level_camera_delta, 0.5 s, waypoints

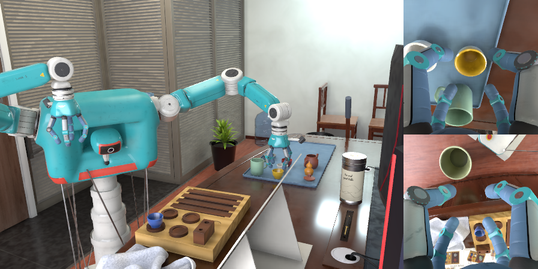R -414 284 1028, 0 100 1, 98 0 21, 51, tips 0 -32 123, 32 0 123, 0 32 123, -32 0 123. L 294 498 1333, 0 100 0, 41 0 -91, 58, tips 0 36 123, 36 0 123, 0 -36 123, -36 0 123. Base. Camera 564, -1 26 96, 100 3 0

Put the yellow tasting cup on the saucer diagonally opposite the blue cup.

R500500500500500500501t500500501i500500500m500500500r500500500 L499534501500500500501t500500500i500500500m500500500r500500500 B500500500
